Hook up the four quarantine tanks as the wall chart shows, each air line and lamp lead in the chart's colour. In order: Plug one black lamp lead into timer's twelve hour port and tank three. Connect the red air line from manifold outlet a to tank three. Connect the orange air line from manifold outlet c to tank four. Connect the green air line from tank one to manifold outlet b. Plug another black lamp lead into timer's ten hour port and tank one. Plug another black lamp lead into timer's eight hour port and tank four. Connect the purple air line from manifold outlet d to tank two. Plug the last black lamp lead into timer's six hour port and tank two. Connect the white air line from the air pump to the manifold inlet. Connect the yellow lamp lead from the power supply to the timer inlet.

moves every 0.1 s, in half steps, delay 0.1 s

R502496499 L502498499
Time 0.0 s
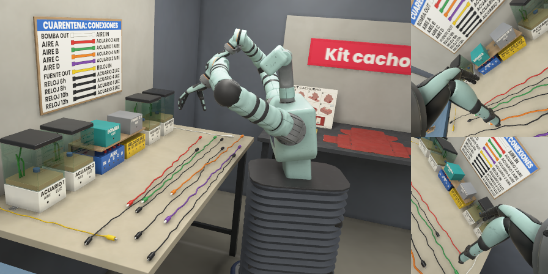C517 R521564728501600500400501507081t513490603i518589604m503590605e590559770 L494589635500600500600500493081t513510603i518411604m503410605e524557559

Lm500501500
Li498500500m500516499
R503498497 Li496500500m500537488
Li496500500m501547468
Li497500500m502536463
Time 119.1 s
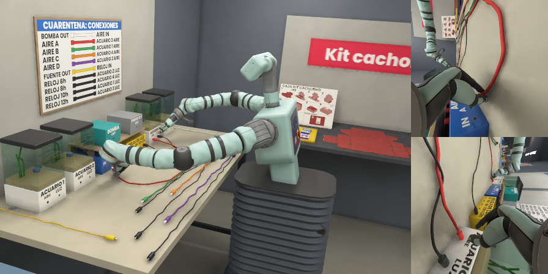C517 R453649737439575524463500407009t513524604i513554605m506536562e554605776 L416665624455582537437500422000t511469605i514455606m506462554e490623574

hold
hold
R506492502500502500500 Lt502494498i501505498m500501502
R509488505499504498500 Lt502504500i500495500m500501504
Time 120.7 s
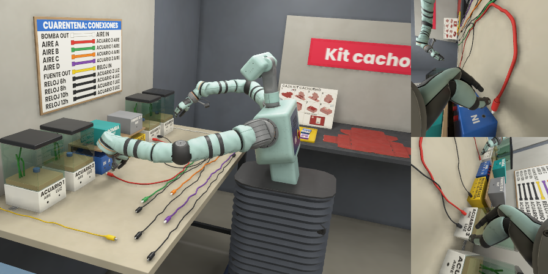C517 R476628755466586538425500434009t513524604i513554605m506536562e574587784 L416657624462586533435500424009t513476605i513446605m505463563e487617578

R541476532493522494500 L502482501492504492500e484490545
R538480529493520496500 L504484501492502492500e485484541
R534486528495518497500 L504484501493502494500e486484536
R533490525497516495500 L504484499493502494500e490484537
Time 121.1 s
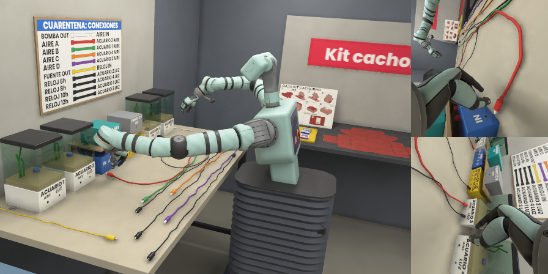C517 R484624762475589539415499447009t513524604i513554605m506536562e583583785 L416654624468590529434500425009t513476605i513446605m505463563e484614585

R530498520497514495500 L504488499495500495500
R523500516497512497500 L502490501497500497500
R519500513496508499500 L504492501497502497500
R516500510498506499500 L504492499497502497500
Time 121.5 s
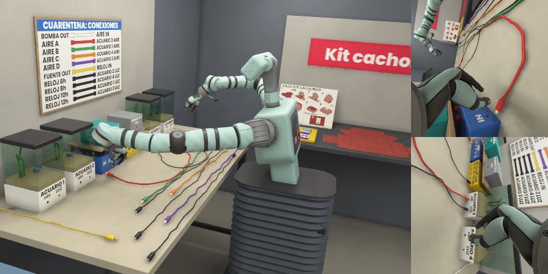C517 R490625766480590538411500455009t513524604i513554605m506536562e588583786 L416653624471592526433500426009t513476605i513446605m505463563e483611590

R511500507498504499500
R507500504 L506494500
R504498501500502500500
hold
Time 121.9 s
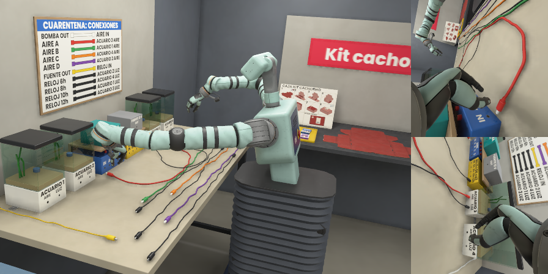C517 R491625767482591538410500457009t513524604i513554605m506536562e589582786 L416652624472593526433500426009t513476605i513446605m505463563e483610592

hold
hold
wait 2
L507492506500498500500
L510486517498496499500
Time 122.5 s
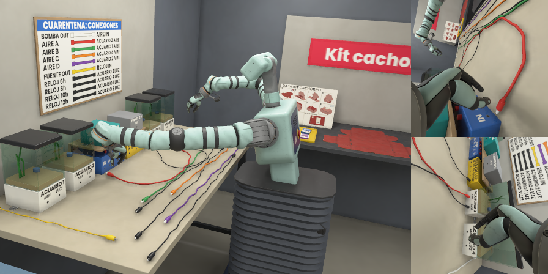C517 R491625767482591538410500457009t513524604i513554605m506536562e589582786 L416652625472593525433500426009t513476605i513446605m505463563e483610591

L515478537500494500500
L519474553500494500500
L518480557500492500500e501516504
L517490554502492501500
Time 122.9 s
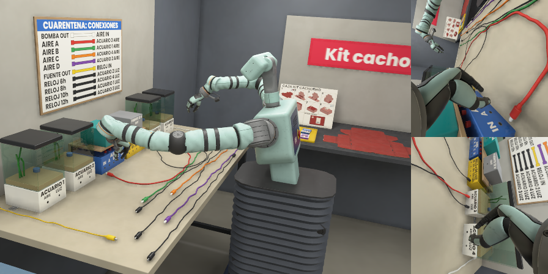C517 R491625767482591538410500457009t513524604i513554605m506536562e589582786 L419648635471593523437499422009t513476605i513446605m505463563e484613588

L513502543502494499500
L510506532501496498500
L509508521500496500500
L508506510
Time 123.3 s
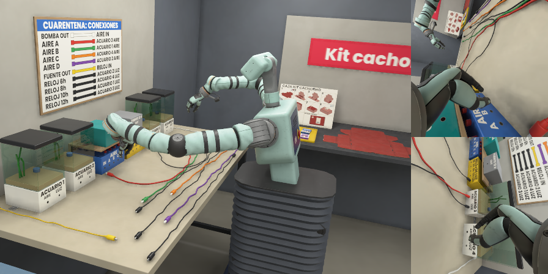C517 R491625767482591538410500457009t513524604i513554605m506536562e589582786 L420650643470593522440500420009t513476605i513446605m505463563e484616589

L505502503
hold
hold
L502496499
B500501500
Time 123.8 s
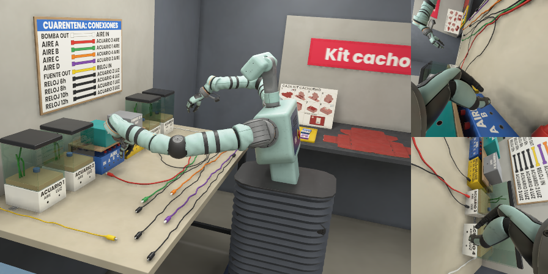C517 R491625767482591538410500457009t513524604i513554605m506536562e589582786 L421650643470593522440500420009t513476605i513446605m505463563e484617589

B500510500
B499525500
B499538500
B499544500
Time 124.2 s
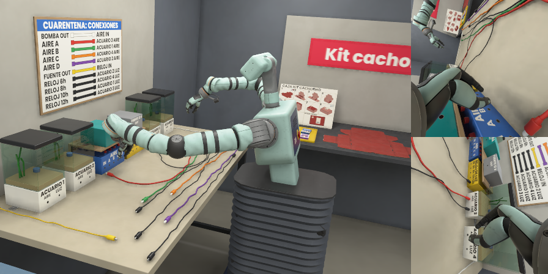C517 R488626759481591538410499457009t513524604i513554605m506536562e586582776 L418650635470593521440499420009t513476605i513446605m505463563e481617579

B498541500
B499530500
B500515500
hold
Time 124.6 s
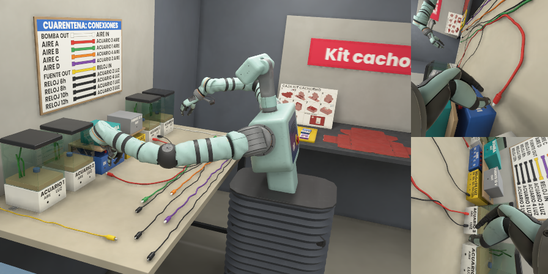C517 R484625743482590539410500457009t513524604i513554605m506536562e582582764 L413651620470593523440501420009t513476605i513446605m505463563e477617567

hold
hold
hold
hold
